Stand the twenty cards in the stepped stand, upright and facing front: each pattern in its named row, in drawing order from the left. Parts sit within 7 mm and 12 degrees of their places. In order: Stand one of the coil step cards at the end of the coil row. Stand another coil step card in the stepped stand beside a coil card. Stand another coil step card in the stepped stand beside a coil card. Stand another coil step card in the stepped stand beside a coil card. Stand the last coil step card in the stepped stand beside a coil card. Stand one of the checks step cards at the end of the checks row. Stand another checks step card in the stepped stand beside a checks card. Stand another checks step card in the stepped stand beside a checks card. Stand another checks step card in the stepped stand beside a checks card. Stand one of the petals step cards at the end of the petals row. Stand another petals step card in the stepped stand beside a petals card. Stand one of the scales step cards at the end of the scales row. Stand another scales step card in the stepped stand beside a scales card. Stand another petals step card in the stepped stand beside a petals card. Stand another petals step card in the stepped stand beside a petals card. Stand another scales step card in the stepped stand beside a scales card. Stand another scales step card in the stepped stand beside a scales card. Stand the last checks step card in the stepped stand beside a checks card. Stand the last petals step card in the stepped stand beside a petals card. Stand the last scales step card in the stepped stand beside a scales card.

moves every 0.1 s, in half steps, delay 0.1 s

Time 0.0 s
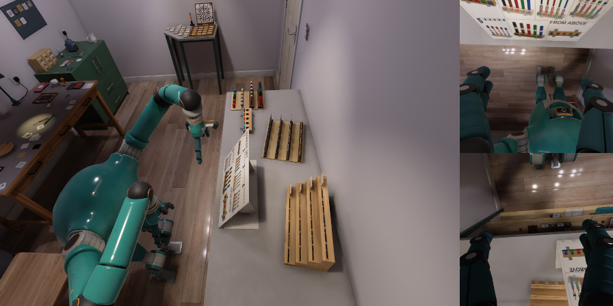C550 R423700335501600500508500600126t500425646i512574647m488574647e407656264 L459670405500600501493501400126t500575645i512426647m488426647e416642459

hold
E510500
E535500
E564500
E584500
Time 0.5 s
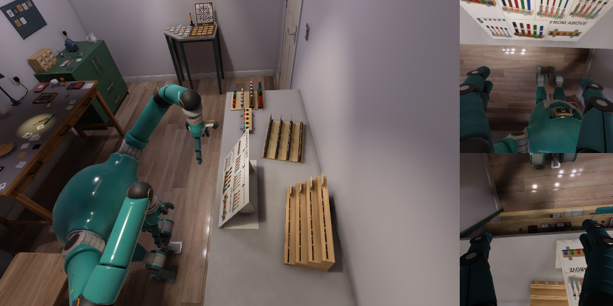C550 R423700335501600500508500600126t500425646i512574647m488574647e407656264 L459670405500600501493501400126t500575645i512426647m488426647e416642459

E584500
E562500
hold
hold
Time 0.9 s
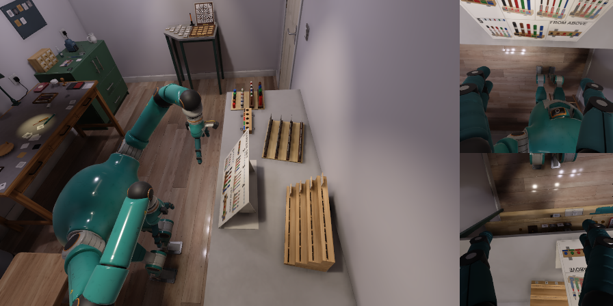C550 R423700335501600500508500600126t500425646i512574647m488574647e407656264 L459670405500600501493501400126t500575645i512426647m488426647e416642459

hold
hold
hold
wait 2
R500494500e506504501 L500494500e506502501
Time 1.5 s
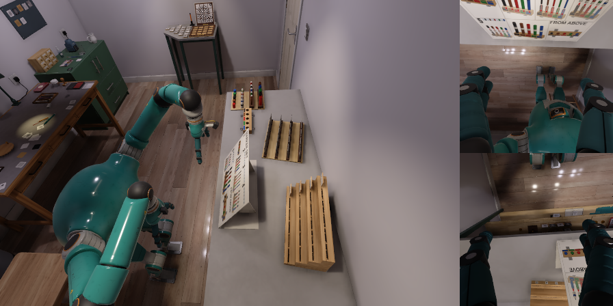C550 R423700335501600500508500600126t500425646i512574647m488574647e407656264 L459670405500600501493501400126t500575645i512426647m488426647e416642459

R498480499e516506503 L497480501e514502502
R497466501501500498500e517500505 L497464501501500498500e517494501
R499454502e515488506 L497452501e510478498
R497444501499500497500e511478509 L496442500501500498500e499460493
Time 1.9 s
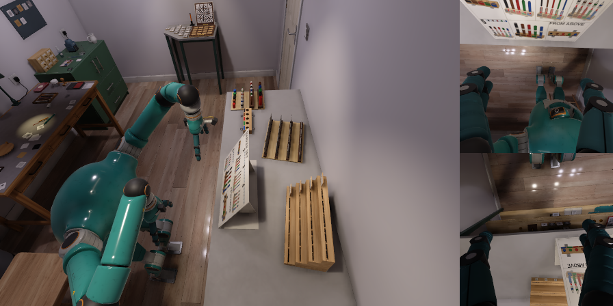C550 R422694335502600501508499600126t500425646i512574647m488574647e409657264 L459664405501600501493501400126t500575645i512426647m488426647e418641459

R497444501e504470511 L496440498e491450492
R498448499e499466506 L496446498e488450493
R498452499e493464506 L497452501500500500500e487452494
R500458500e491464505 L498456499e489456495
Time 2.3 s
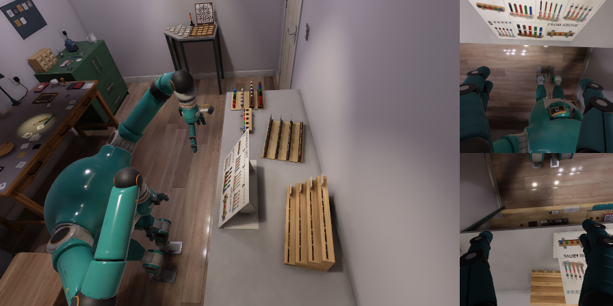C550 R422682335503600500508500600126t500425646i512574647m488574647e410650266 L458651405502600501493501400126t500575645i512426647m488426647e417631457

R499458502501500498500e489464504 L498458499501500498500e489458495
R499458502e485462504 L500456500e485456494
R500460500500500500500e482466506 L502460501500500500500e483458488
R503468499499500502500e483476508 L504468500499500502500e485464485
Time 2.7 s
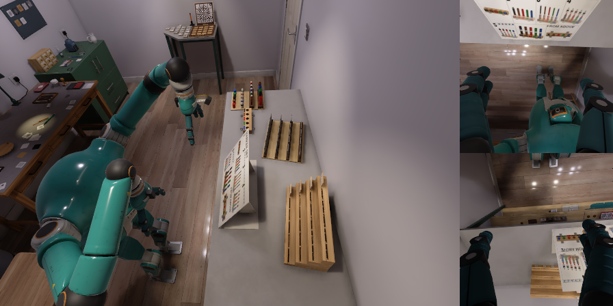C550 R422672336503600500508499600126t500425646i512574647m488574647e408642267 L457641405502600501493501400126t500575645i512426647m488426647e414621455

R504482500501500503500e482484507 L509486499e484470482
R506498501500500504500e491500507 L512502498500500504500e490484487
R504508500e502512505 L509514499
R504508500
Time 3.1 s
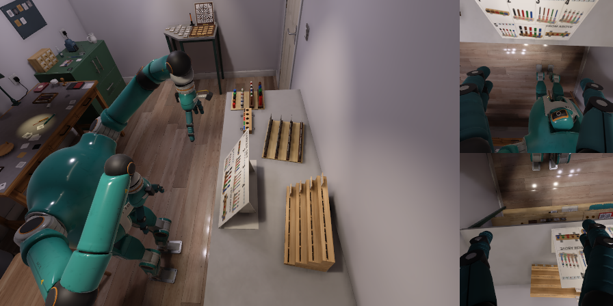C550 R422669335500600500508500600126t500425646i512574647m488574647e404638269 L459640405500600501493501400126t500575645i512426647m488426647e410614452

hold
hold
L496494500
B502502495
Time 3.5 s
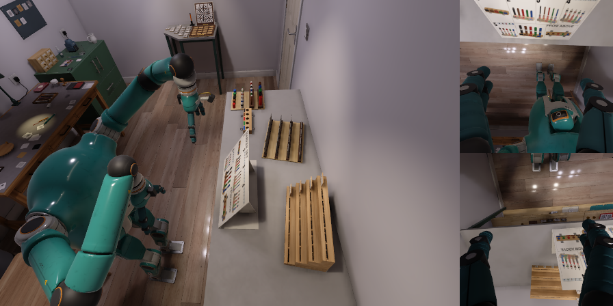C550 R423670335500600500508500600126t500425646i512574647m488574647e405640269 L459640405499600501493501400126t500575645i512426647m488426647e411615451

B509506485
B517512471
B525517458
B532521447
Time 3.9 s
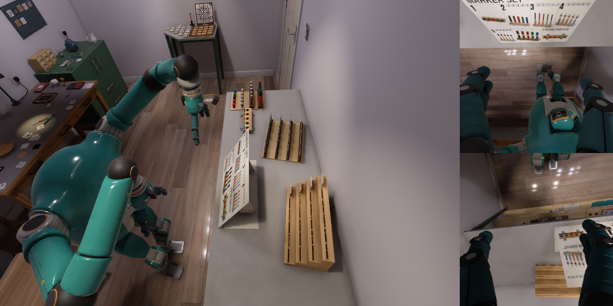C550 R425669333501600500514499599126t500425646i512574647m488574647e404640268 L465640400500600501487501401126t500575645i512426647m488426647e418615450

B537525438
B540527431
B543528427
B544528426
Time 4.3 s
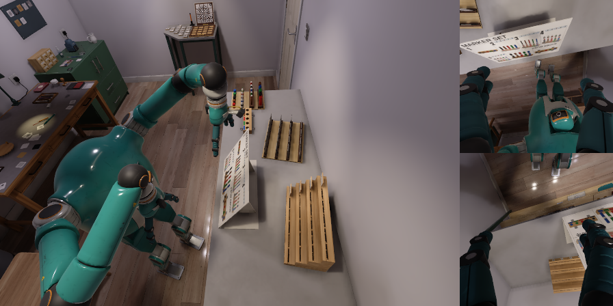C550 R434669326501600500533500594126t500425646i512574647m488574647e401640266 L487640385500600501468501405126t500575645i512426647m488426647e448615443

B543527428
B540526432
B536524439
B530520448
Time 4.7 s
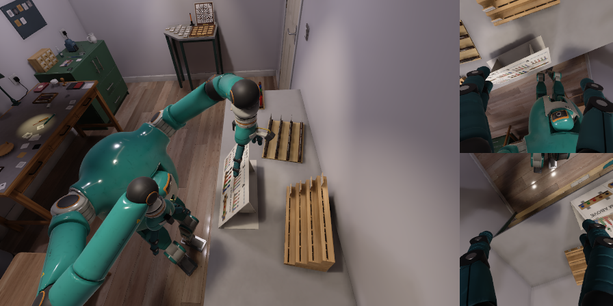C550 R442670316501600500553500585126t500425646i512574647m488574647e396640265 L506640361500600501448501414126t500575645i512426647m488426647e480615427

B523515460
B516511472
B508506486
hold
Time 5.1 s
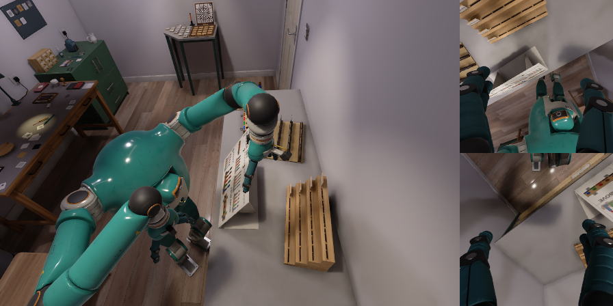C550 R445670310501600500562500579126t500425646i512574647m488574647e393640264 L514640348500600501439501421126t500575645i512426647m488426647e498615414

hold
hold
hold
hold
